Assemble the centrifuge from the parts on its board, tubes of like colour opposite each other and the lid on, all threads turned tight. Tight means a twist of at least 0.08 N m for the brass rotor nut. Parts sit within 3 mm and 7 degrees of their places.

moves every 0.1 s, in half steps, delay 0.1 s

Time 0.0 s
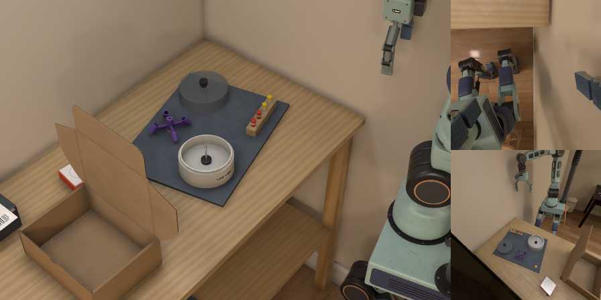C545 R597775603505600496542501591138e622698523

hold
B503503498
B511509492
B522517484
B531524479
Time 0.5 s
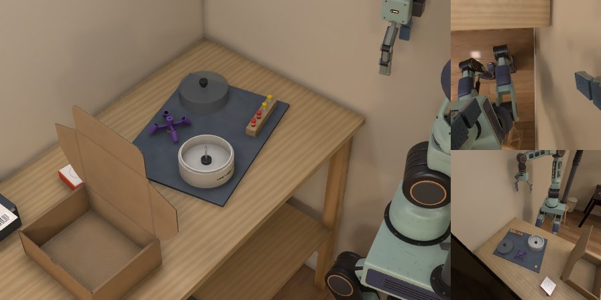C545 R595775602504600496544501590138e620698522

B534528476
B533527477
B528522480
B519515486
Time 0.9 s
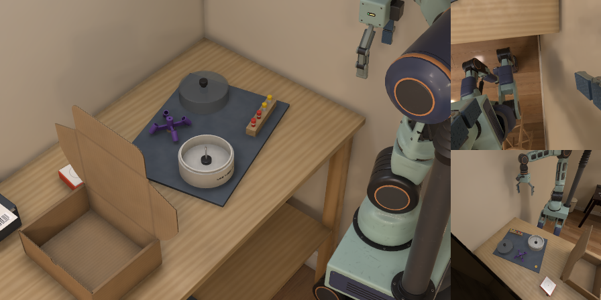C545 R582775599504600496550501587138e603698518

B508506494
hold
hold
hold
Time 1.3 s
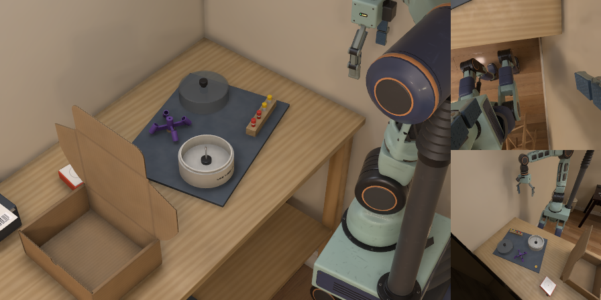C545 R580775599504600496552501586138e596698517

hold
hold
R476508505500500500460
R449516508500498500460
R423522513500498500460
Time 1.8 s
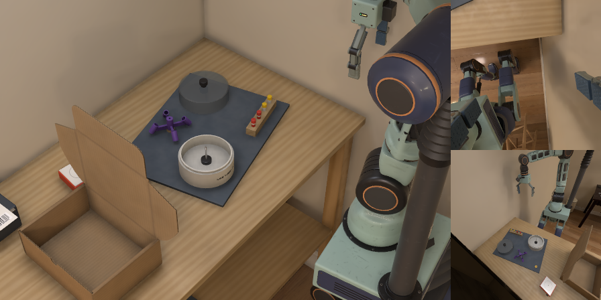C545 R578776599504600496552501586137e595698517

R408526515502498500460
R401528518501498502460
R401528518501498502460
R403528518501498502460
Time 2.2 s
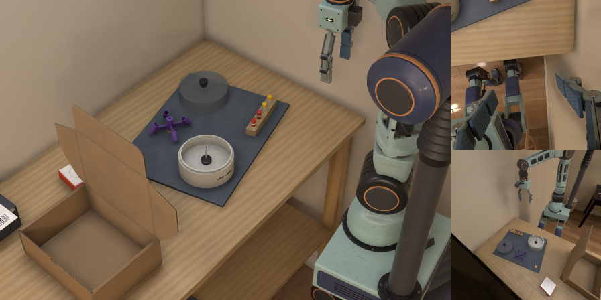C545 R559781602504600496550501586086e581697522

R401528518501498502462
R403530518503498503500
R402530516
R402528516501498502500
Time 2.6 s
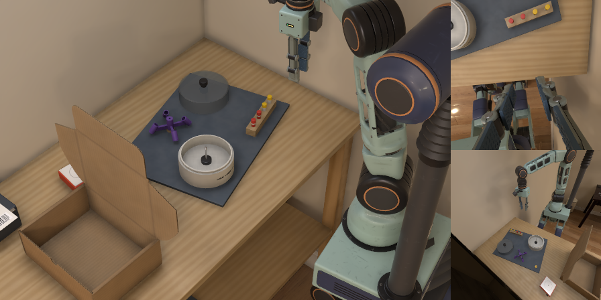C545 R538788606503600497549501587034e563700527

R403528518501496502500e424528519
R403528518
R402528516501498502500
R404530516501498502500
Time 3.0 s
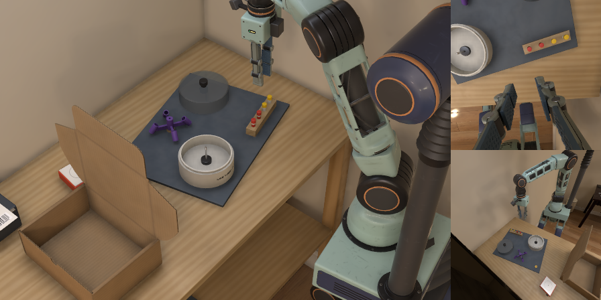C545 R516794610503600498547501588034e546706532

R404530516501498502500
R406530517503498503500
R406532517
R406534517501498504500e443552525
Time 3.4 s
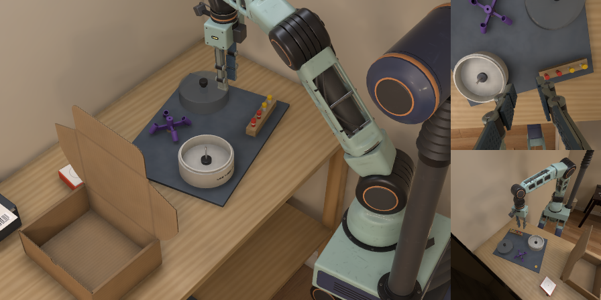C545 R494801613502600499546500589034e532715538

R406540517
R412542516501498502500
R416544515
R424548515501498502500
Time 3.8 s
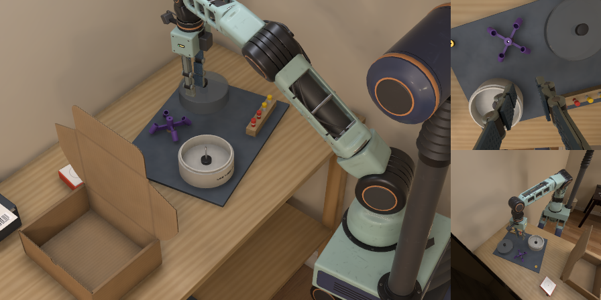C545 R474809616501600499545500589034e520728545

R436554511501498502500
R453560509
R468564507
R485554505501500502500
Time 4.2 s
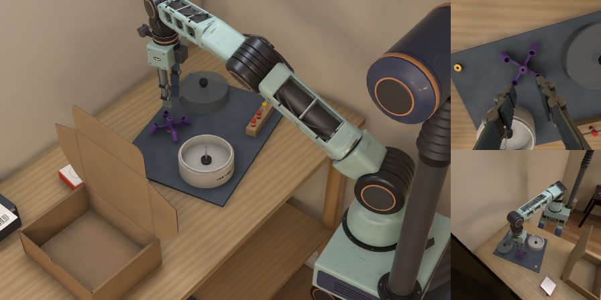C545 R460821619501600499544500590034e512741551

R495538503
R500518500
hold
hold
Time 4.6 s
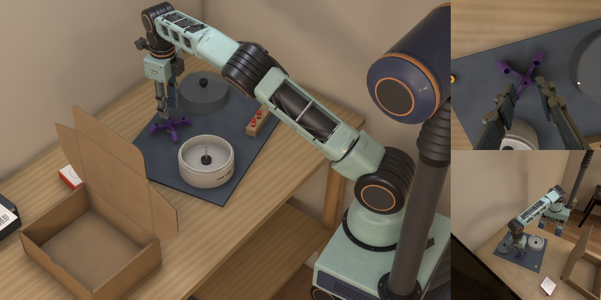C545 R457830619501600500544500590034e510745552

hold
R502520499
R505538497
R502540499
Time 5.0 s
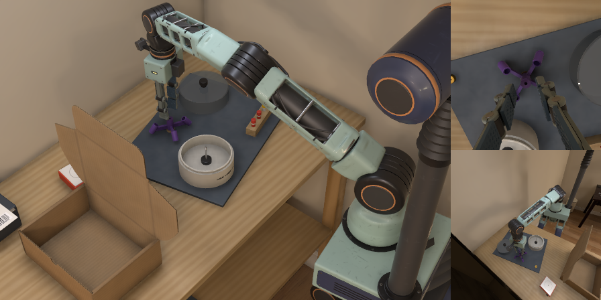C545 R458831619500600500544500590034e510745552

R500530500
R500518500
hold
hold
